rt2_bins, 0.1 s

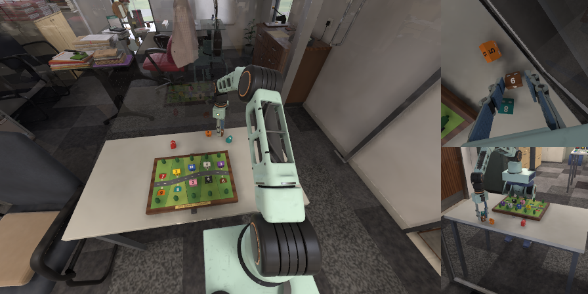R 665 44 761, 0 1 -100, 91 -42 0, 46. Base. Camera -4 126 1412, 63 -8 -77, -12 -99 0

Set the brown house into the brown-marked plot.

0 128 128 128 128 126 128 211 128 128 128
